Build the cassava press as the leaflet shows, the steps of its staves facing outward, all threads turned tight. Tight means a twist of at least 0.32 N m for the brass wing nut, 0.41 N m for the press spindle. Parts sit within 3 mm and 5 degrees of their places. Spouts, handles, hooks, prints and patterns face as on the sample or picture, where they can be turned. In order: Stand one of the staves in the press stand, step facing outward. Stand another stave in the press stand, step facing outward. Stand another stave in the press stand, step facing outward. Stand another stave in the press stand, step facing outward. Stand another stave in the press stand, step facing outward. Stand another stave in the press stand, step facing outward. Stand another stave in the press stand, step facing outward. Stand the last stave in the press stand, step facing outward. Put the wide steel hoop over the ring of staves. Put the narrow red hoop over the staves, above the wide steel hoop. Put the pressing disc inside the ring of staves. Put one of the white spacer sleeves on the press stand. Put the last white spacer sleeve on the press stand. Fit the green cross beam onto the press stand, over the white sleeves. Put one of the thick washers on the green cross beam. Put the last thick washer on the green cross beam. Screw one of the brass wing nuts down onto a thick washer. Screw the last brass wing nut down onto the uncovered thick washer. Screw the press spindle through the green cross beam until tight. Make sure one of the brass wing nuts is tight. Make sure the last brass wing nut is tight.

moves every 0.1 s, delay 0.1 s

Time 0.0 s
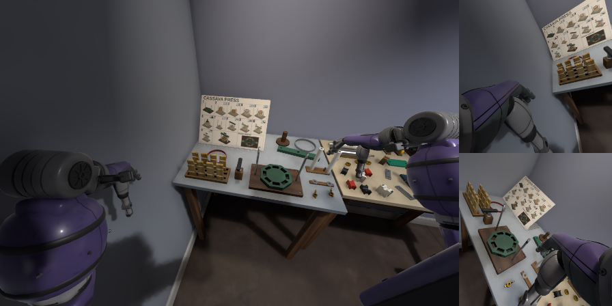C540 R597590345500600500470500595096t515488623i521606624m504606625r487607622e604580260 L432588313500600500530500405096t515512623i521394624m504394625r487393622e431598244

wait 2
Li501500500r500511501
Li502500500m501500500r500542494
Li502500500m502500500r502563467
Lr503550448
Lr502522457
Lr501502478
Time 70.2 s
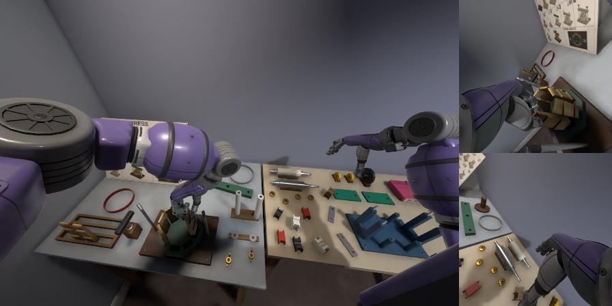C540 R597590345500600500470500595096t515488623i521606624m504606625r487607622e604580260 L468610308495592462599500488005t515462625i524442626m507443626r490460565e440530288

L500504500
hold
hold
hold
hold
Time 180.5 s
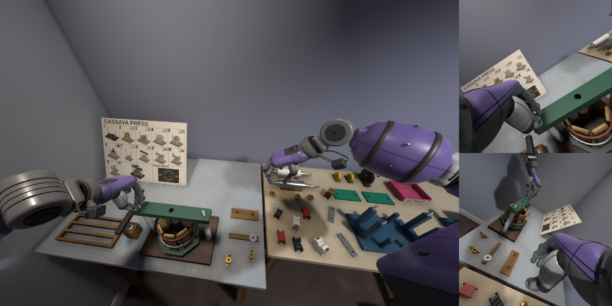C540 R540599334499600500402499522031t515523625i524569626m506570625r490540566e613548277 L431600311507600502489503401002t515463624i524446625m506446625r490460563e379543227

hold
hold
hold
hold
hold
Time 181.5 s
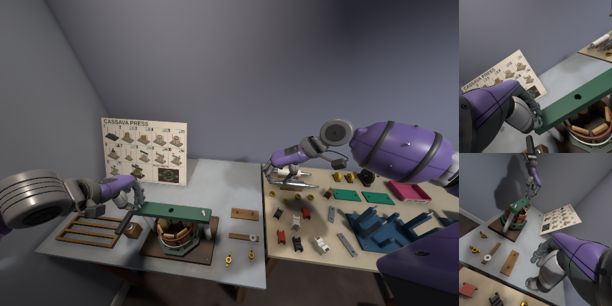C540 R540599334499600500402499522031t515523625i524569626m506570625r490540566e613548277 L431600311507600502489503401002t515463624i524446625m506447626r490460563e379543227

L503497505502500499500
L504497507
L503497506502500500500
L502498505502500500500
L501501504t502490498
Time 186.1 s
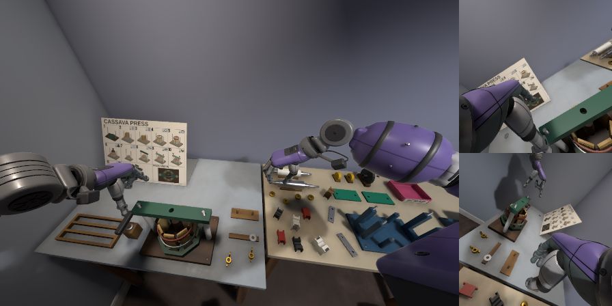C540 R540599334499600500402499522031t515523625i524569626m506570625r490540566e613548277 L433590314507600505489506401066t515510624i516399625m506457576r490460566e379541228

hold
B501504496
B503510489
B506518481
B509524475
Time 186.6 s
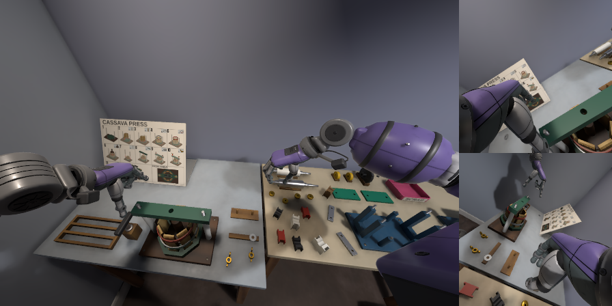C540 R540599334499600500402499522031t515523625i524569626m506570625r490540566e612548276 L432590314507600506489506401070t515513623i516399625m506457575r490460566e377541229

B510529471
B511532468
B511533466
B511532467
B510529469
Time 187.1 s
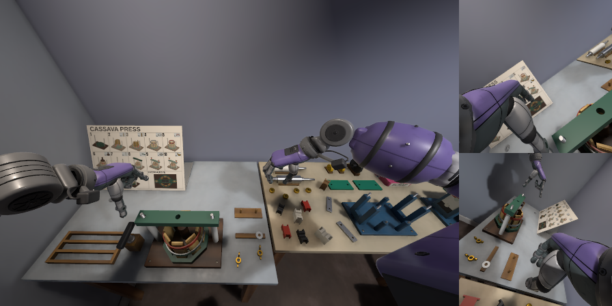C540 R540599334499600500402499522031t515523625i524569626m506570625r490540566e612548276 L433590314507600505489506401070t515513623i516399625m506457575r490460566e377541230

B508524474
B506519480
B504512487
B502505495
hold
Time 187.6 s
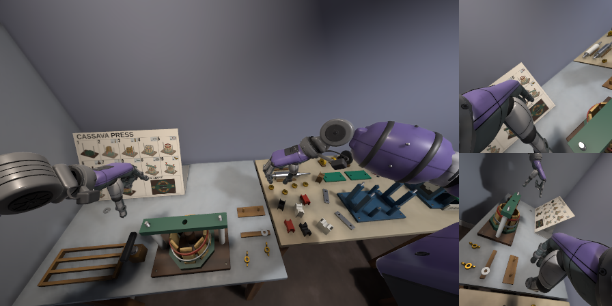C540 R540599334500600500402500522031t515523625i524569626m506570625r490540566e614548277 L433590314507600505489506401070t515513623i516399625m506457575r490460566e379541228

hold
hold
hold
hold
hold
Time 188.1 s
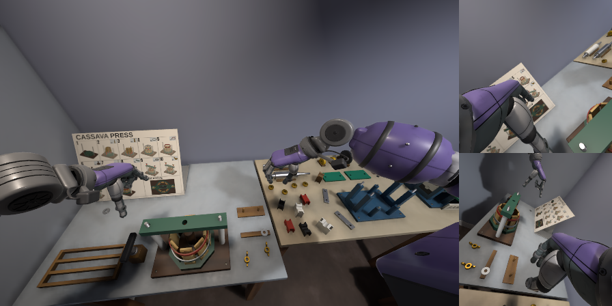C540 R540599334499600500402499522031t515523625i524569626m506570625r490540566e613548277 L433590314507600506489506401070t515513623i516399625m506457575r490460566e379541228

hold
hold
hold
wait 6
L495504501t500494501i499501500
L488510503500499500500t500488501i499506500
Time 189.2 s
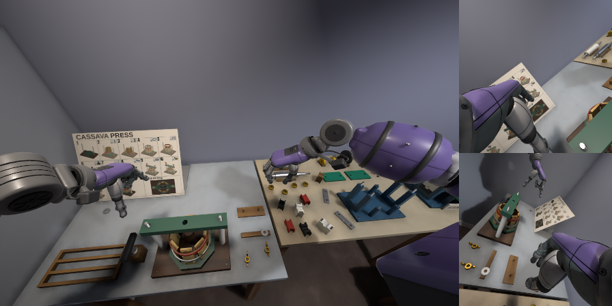C540 R540599334499600500402499522031t515523625i524569626m506570625r490540566e613548277 L433590314507600505489506401070t515513623i516399625m506457575r490460566e379541228

L478519507500497500500t500485501i500510500
L468527510499495501500t500488496i500506499
L459535512499493502500t500489490i500503498
L454538514499490502500t501488484i500506490
L452541514499489502500t501490486i501511483
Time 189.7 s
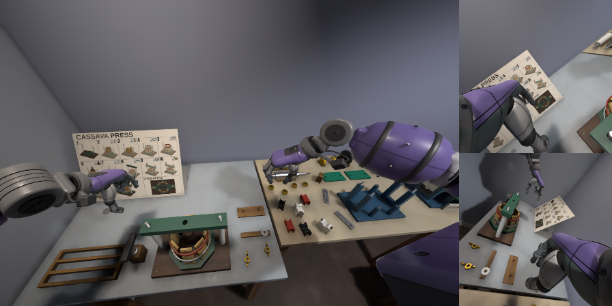C540 R540599334499600500402499522031t515523625i524569626m506570625r490540566e613548277 L419601318506600505496505400044t515493620i515410626m506457575r490460566e379544226

L452540514499489502500t501491492i501510484
L452541514498489502500t500496497i501509491
L452541515498489502500t500496499i500503497e507512516
L452541515499489502500i501504500e509513520
L453539515499489502500i500502499m500500499
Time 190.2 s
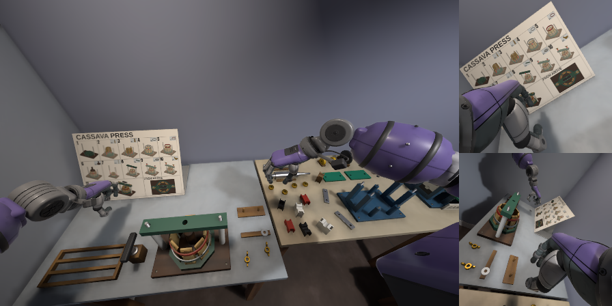C540 R540599334499600500402500522031t515523625i524569626m506570625r490540566e613548277 L393624325502600502516501401024t516481607i516426608m506457575r490460566e381551231

L457537513499491502500t500493498i501509497m500500497r500500498
L464531512499493502500t500501500i500501500m500499500r500500501
L474522508t501496499i501506499m500500499r500500499
L484513506t500502501i499496502m500500501r500500501
L492505503501499500500
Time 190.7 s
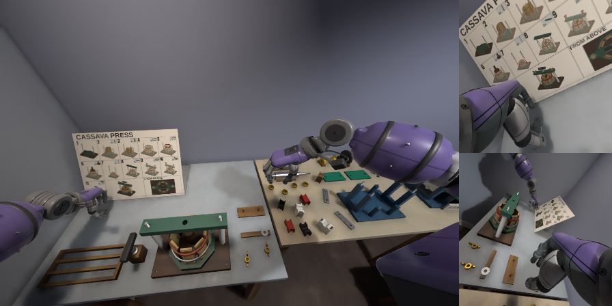C540 R540599334499600500402500522031t515523625i524569626m506570625r490540566e613548277 L371642331500600499530500405017t517476606i517432606m506457573r490460565e389560243

Lt500503501
Li500499500
hold
hold
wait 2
L499505500
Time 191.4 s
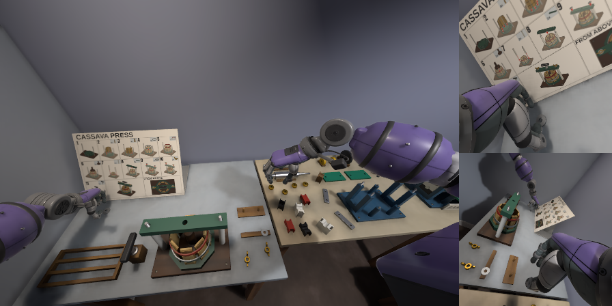C540 R540599334499600500402499522031t515523625i524569626m506570625r490540566e613548277 L370643332500600500530500405021t517478607i517428608m506457574r490460566e389560243

L498509501
L498514501
L499515500
L499513500
L500509500
